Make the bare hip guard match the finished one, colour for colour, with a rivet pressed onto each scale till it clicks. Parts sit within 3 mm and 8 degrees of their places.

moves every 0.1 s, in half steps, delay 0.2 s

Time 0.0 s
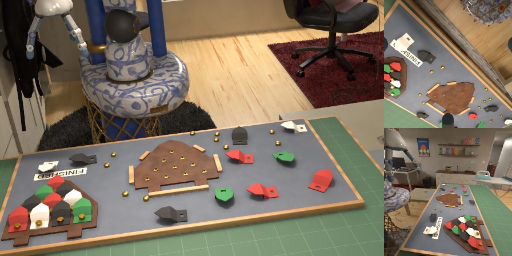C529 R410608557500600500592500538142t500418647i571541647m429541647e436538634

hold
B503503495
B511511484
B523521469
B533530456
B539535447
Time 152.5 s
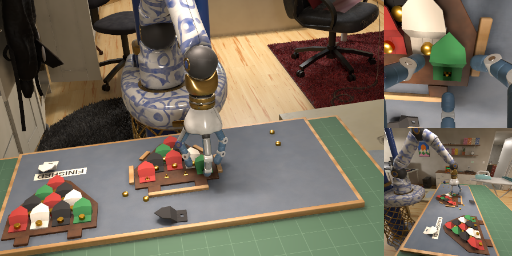C529 R495669504496599490593500463060t500461647i533519647m468519647e477554569

R500496500
R500488500
R500480500
R488474502501510497500i499500500
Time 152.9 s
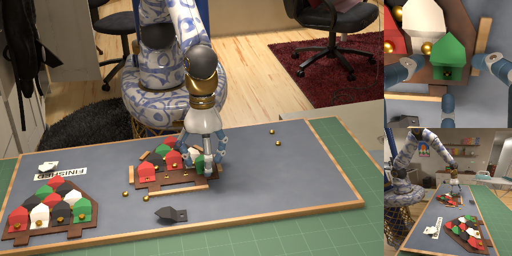C529 R495668505496599490593500463062t500461647i534519647m467519646e477554570

R468470505501530497500
R440472510502556495500
R419478515504578492500
R405486518506590494500
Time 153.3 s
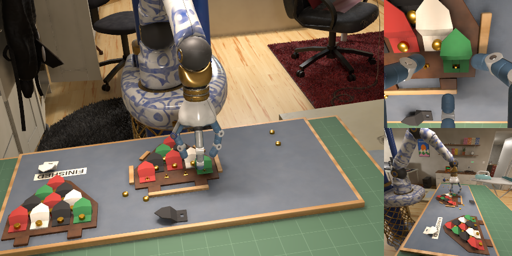C529 R489662506496600492583498444061t500461647i534519647m466519646e474551574

R401490519506594494500
R400492517505594496500
R399496520506594498500e490498501
R399498520506596498500
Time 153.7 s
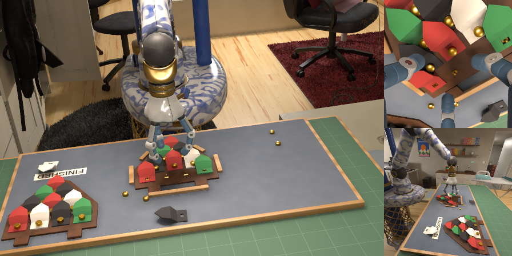C529 R469660509497600497530498405061t500461647i533519647m466519646e470549577

R401498519506596500500
R398498518507594502500
R400500517508594504500
R400502517508596504500
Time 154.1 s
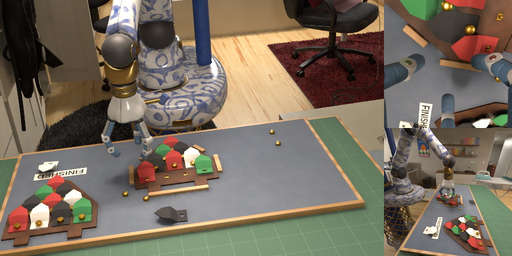C529 R448659513498600503461502408061t500461647i533519647m466519646e467550575

R401504519508596506500
R399504520507594508500
R401504519508594510500
R401506519508594510500
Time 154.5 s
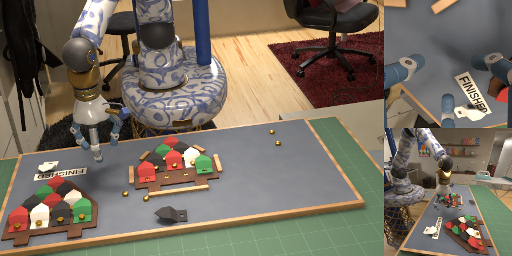C529 R426660517499600510411504455061t500461647i533519647m466519646e462553570

R401510519506594513500
R405514518506588513500
R417516516506578513500
R436518511505558509500
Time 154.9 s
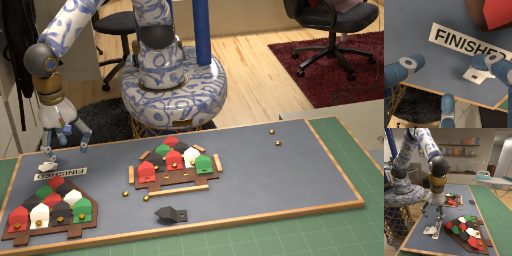C529 R406662521500599515402497521061t500461647i533519647m466519646e457561562

R461518509503536508500
R480514505501518504500
R494508502
hold
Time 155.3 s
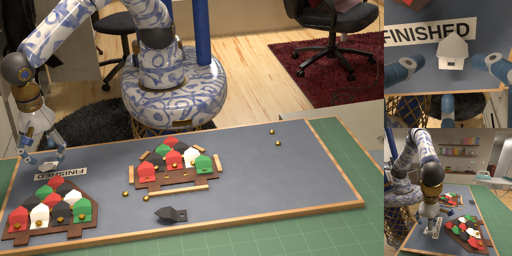C529 R396665523501598518414492550061t500461647i533519647m466519646e453566557

hold
hold
R498514501499502503500t500505500i496497500m504498500
R497526503
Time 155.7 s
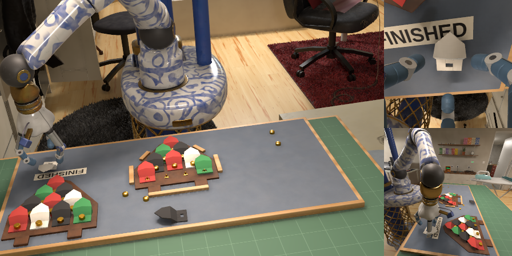C529 R396666523501598518414492550061t500461647i533519647m466519646e453567557

R497524503t500505500i495497500m504498500
R498512501t500504500i496498500m504498500
R500504500t500504499i495498499m504498499
Rt500512496i486492494m514492495
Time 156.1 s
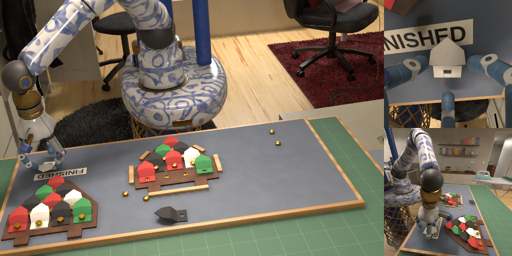C529 R395670524500598517414491551051t500466647i529516647m470517646e452568555

Rt500519493i477486489m522487490
Rt500517494i481486491m517490492
R500498500t500512497i491486496m504497499
R500488500t500508498i500485499m493504505
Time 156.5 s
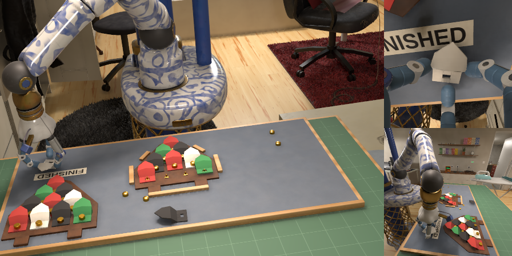C529 R396670524500599517414491551029t500471646i518520644m490506639e452568555

R502476499500498500500t500506499i504487500m490506506
R515462495501484497500t500505498i503490499m491506504
R531456492501464496500t500504499i501493499m493504503
R552462484501438489500t500503499i499495499m494503502
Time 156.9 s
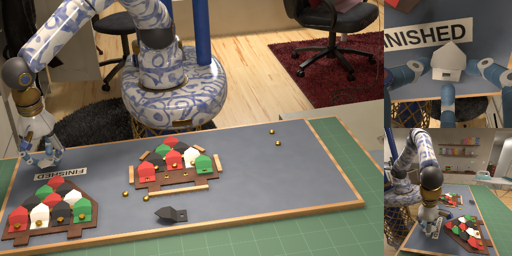C529 R397665523500598517412491547039t500470647i526516647m482511644e453566557

R569474479499416485500t500502499i498497499m495502501
R576484476501406485500
R579488477501404485500i498498499m497502500
R579490477500404483500t500502500
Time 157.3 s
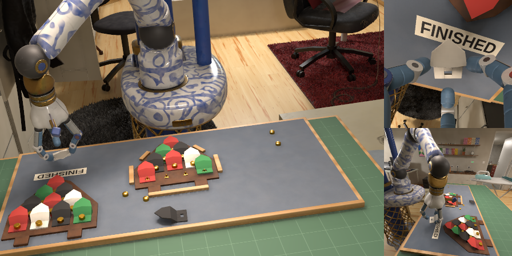C529 R408660520499599517400498502044t500469647i528516647m476514646e457561562

R578492475500404483500t500504500i495496499m502499500
R580496475500404483500t500506498i491493497m506497498
R580498475500404483500t500507498
R581498477502404482500t500505498i495494498m502499499
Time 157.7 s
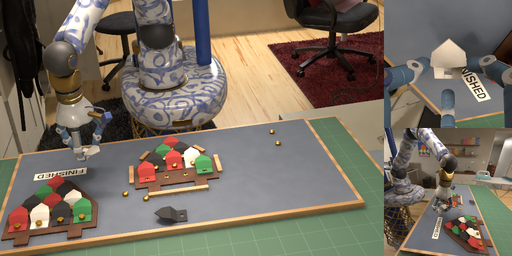C529 R427658514498599516429510430043t500469647i526516647m476514645e461556567

R578498475500406483500t500503499i498495499m498501501
R578500475500406483500i499495499m496502501
R578500475501404485500t500502499i500496499m496502501
R579502477501404485500m497502501
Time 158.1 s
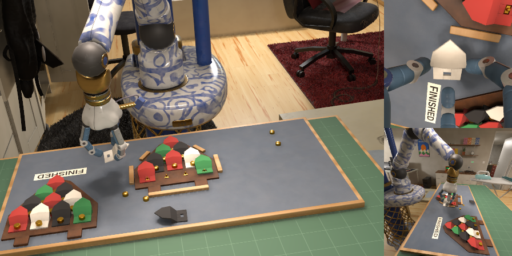C529 R441658510499599516483516403042t500469647i526517646m478513645e462555567

R581506477500404483500t500502500
R578508475500404483500t500505499i494495498m503498499
R578510475500406483500t500509498i489492497m508495498
R571514478499416485500t500508498i490493497m507496498
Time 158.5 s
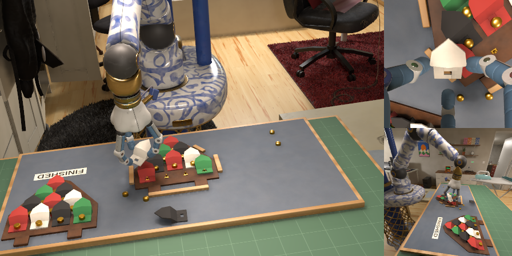C529 R460659504498599516560514421045t500469647i527516646m475515645e464557565

R557518482500430487500t500506498i494493498m502499500
R535524490499456492500t500505499i498493499m497501501
R513526495t500504499i500494499m496502501
R503516501t500503499i500495499m496503501
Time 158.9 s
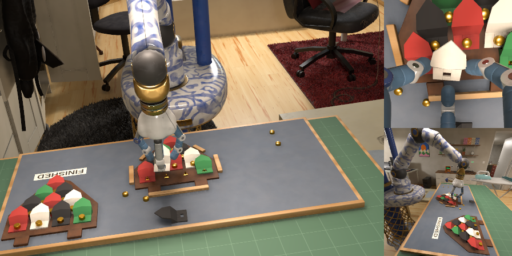C529 R472663501498599516591508460040t500470647i525517646m480512644e465561561

R501504502500500500500t500503499i499496499m496502501
Rt500502499i498497499m497502501
hold
Ri498498500m498501501
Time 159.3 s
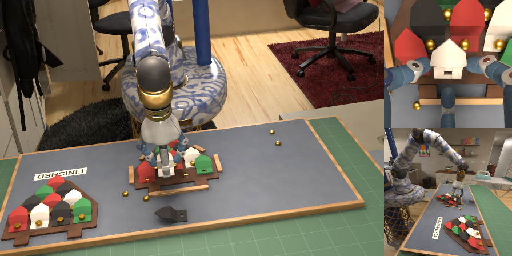C529 R473665501498599516592508461045t500469647i527516647m475514646e465561560

R498506501496498499500t500502500
R498512501493496498500i498497499
R498512501
R500508500
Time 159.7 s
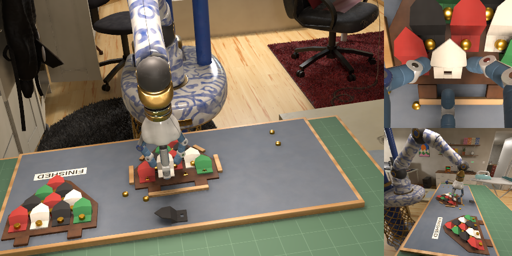C529 R472666501499599513593506463046t500469647i527517647m474515646e465561561

Ri499498500
R500502500
hold
hold
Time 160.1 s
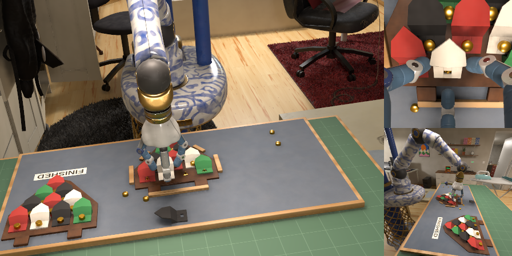C529 R472667501499599513593506463046t500469647i528516647m474515647e465561560

Ri498498499
Rt500501500
Ri500499500
Rt500499500i501500500
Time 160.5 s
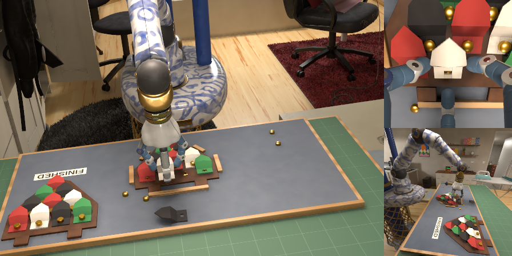C529 R472668501499599513593506463046t500469647i528516647m474515647e465561560

Rt500499500i501501500m499501500
Rt500498500i502501500m498501500
Rt500497500i503501500m497502500
Rt500497500i502501500m497502500
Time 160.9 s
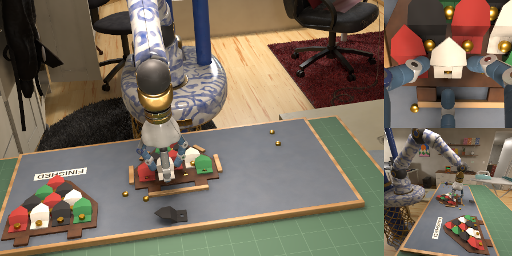C529 R472668501499599513593506463049t500467647i529517647m473516647e465561560

hold
hold
hold
Rt500499500
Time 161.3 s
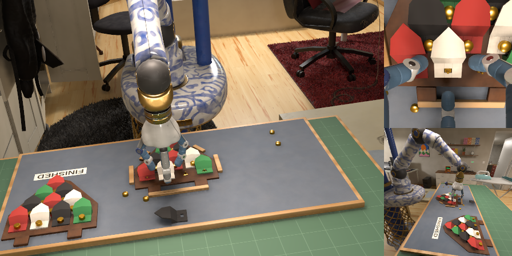C529 R472668501499599513593506463054t500465647i531518647m470517647e465561560

Rt500497500i502501500m498501500
R500496500t500495499i503502500m496502500
R500492500t500495499
R500484500t500498500
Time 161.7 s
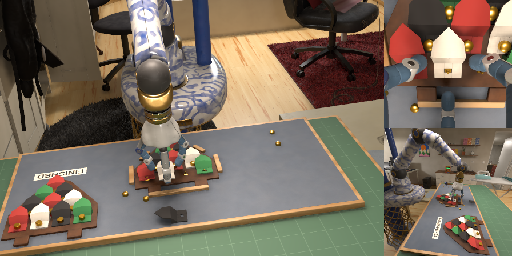C529 R472667501499599513593506463059t500462647i533519647m468518647e465561560

R499478498500496500500t500501500
R502476482498480494500
R507478464496458489500
R508486444493436486500
